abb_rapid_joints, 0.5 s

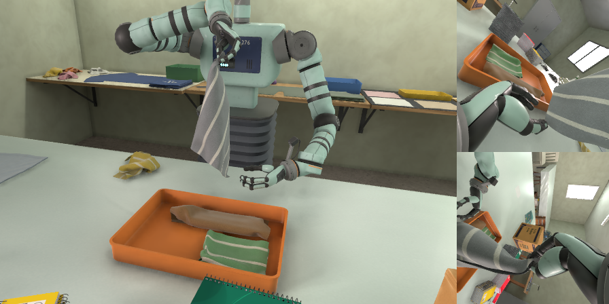R joints 88 32 -54 116 74 -105 38, 476 44 407, 71 -23 -66, 30 95 0, 0, tips 9 41 101, 18 37 103, 7 47 105. L joints 12 26 -14 84 118 -49 29, 480 130 93, -3 -100 -4, -96 2 27, 30, tips 13 -18 105, 18 -61 106, 3 -61 106. Torso joints 280. Base. Camera 1253 263 470, -90 -22 -37, -25 97 3
T_ROB_R: MoveAbsJ [87.8,31.8,-53.9,116.4,73.6,-104.8,38.4], vmax, fine, tool0;
T_ROB_R: g_MoveTo 0.0;
T_ROB_R: Set_thumb [9.4,40.6,101.3];
T_ROB_R: Set_index [17.5,36.7,103.0];
T_ROB_R: Set_middle [7.2,46.5,105.3];
T_ROB_L: MoveAbsJ [12.4,25.7,-14.0,83.7,118.1,-49.1,29.4], vmax, fine, tool0;
T_ROB_L: g_MoveTo 29.8;
T_ROB_L: Set_thumb [12.7,-18.2,104.6];
T_ROB_L: Set_index [17.9,-60.5,105.6];
T_ROB_L: Set_middle [3.4,-60.6,105.7];
Set_torso [279.9];
Set_base [0.0,0.0,0.0];

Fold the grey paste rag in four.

T_ROB_R: Set_thumb [17.7,66.2,84.7];
T_ROB_R: Set_index [15.4,19.6,91.8];
T_ROB_R: Set_middle [3.7,32.7,98.3];
T_ROB_L: MoveAbsJ [16.3,30.5,-20.3,81.1,122.1,-51.6,48.6], vmax, fine, tool0;
T_ROB_L: g_MoveTo 29.9;
T_ROB_L: Set_thumb [12.8,-18.1,104.6];
T_ROB_L: Set_index [17.8,-60.6,105.6];
T_ROB_L: Set_middle [3.4,-60.0,104.9];
